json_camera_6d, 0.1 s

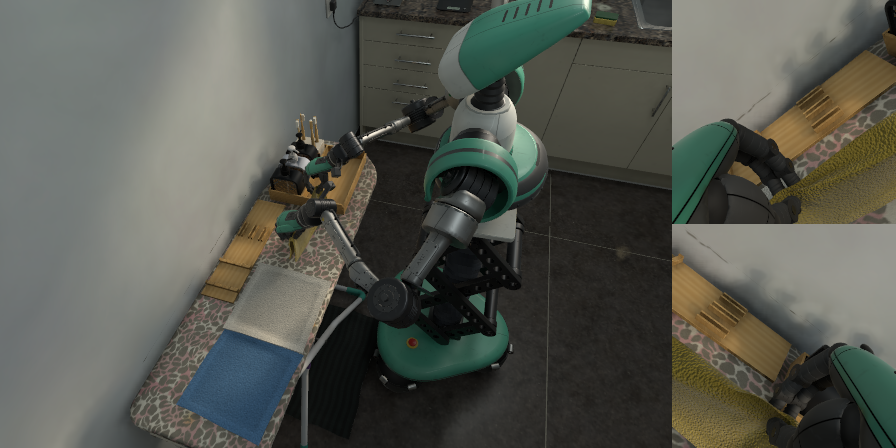R -64 -112 1414, -3 67 74, -96 -21 16, 1, tips 17 43 122, 23 59 125, 6 59 125, -10 43 56, -22 42 51. L -128 35 1297, 1 60 80, 93 29 -23, 3, tips 16 -41 123, 24 -60 125, 6 -60 124, -10 -43 56, -22 -42 51. Base. Camera 1903, -5 -65 -76
{"right": {"position": [-0.064, -0.112, 1.414], "rotation": [-0.263, 0.711, -0.652, -0.964, -0.212, 0.158], "gripper": 0.001, "thumb": [0.017, 0.043, 0.122], "index": [0.023, 0.059, 0.125], "middle": [0.006, 0.059, 0.125], "ring": [-0.010, 0.043, 0.056], "little": [-0.022, 0.042, 0.051]}, "left": {"position": [-0.128, 0.035, 1.297], "rotation": [0.371, -0.742, 0.559, 0.929, 0.292, -0.230], "gripper": 0.003, "thumb": [0.016, -0.041, 0.123], "index": [0.024, -0.060, 0.125], "middle": [0.006, -0.060, 0.124], "ring": [-0.010, -0.043, 0.056], "little": [-0.022, -0.042, 0.051]}, "base": [0.000, 0.000, 0.000]}

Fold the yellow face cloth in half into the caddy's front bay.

{"right": {"position": [-0.065, -0.126, 1.400], "rotation": [-0.253, 0.714, -0.653, -0.966, -0.225, 0.128], "gripper": 0.000, "thumb": [0.017, 0.057, 0.116], "index": [0.022, 0.048, 0.121], "middle": [0.006, 0.049, 0.120], "ring": [-0.010, 0.043, 0.056], "little": [-0.022, 0.042, 0.051]}, "left": {"position": [-0.130, 0.021, 1.283], "rotation": [0.364, -0.743, 0.562, 0.931, 0.307, -0.198], "gripper": 0.000, "thumb": [0.018, -0.058, 0.115], "index": [0.022, -0.051, 0.121], "middle": [0.005, -0.051, 0.121], "ring": [-0.011, -0.042, 0.056], "little": [-0.022, -0.042, 0.051]}, "base": [0.000, 0.000, 0.000]}
